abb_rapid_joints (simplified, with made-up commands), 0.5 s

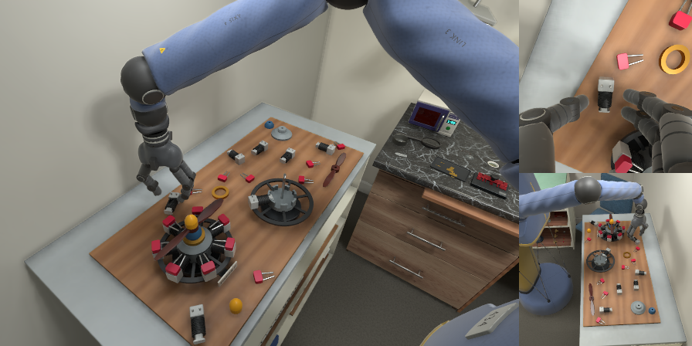R joints 115 6 -127 86 -58 27 -52, 838 57 77, 0 -1 -100, -75 -67 0, 52, tips 0 -38 176, 15 37 178, -15 37 178. Torso joints 637. Base. Camera 249 267 672, 54 -51 -66, -66 -75 4
MoveAbsJ [115.4,5.5,-126.9,85.5,-58.1,27.1,-52.3], v10, fine, tool0;
g_MoveTo 51.8;
Set_thumb [0.0,-37.7,176.2];
Set_index [15.2,36.7,177.8];
Set_middle [-15.2,36.6,178.0];
Set_torso [636.6];
Set_base [0.0,0.0,0.0];

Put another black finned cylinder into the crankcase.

MoveAbsJ [113.7,5.4,-127.3,85.2,-57.4,25.7,-52.2], v50, fine, tool0;
g_MoveTo 38.2;
Set_thumb [0.0,-30.6,176.2];
Set_index [15.2,29.8,177.7];
Set_middle [-15.2,27.9,178.0];
Set_base [0.0,0.1,0.0];
